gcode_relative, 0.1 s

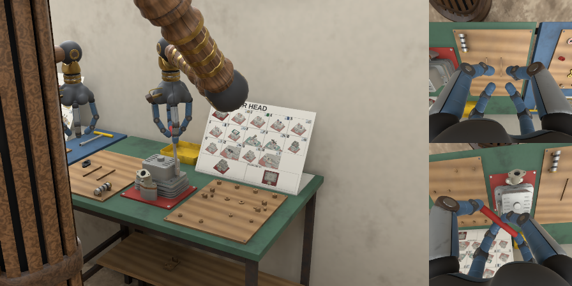R 499 203 228, 0 0 -100, 50 86 0, 103, tips 0 -62 178, 14 0 179, 0 61 178, -14 0 179. L 314 530 188, 0 0 -100, -91 42 0, 41, tips 0 30 178, 31 0 178, 0 -30 178, -30 0 178. Base. Camera -438 -1083 807, 61 70 -36, 75 -66 0

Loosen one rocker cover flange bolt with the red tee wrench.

T1 G91 G1 X-0.5 Y-2.1 Z0.1 A0.0 B-0.1 C11.1 S88.1
T2 G91 G1 X0.0 Y0.0 Z0.0 A0.0 B0.0 C0.0 S41.3
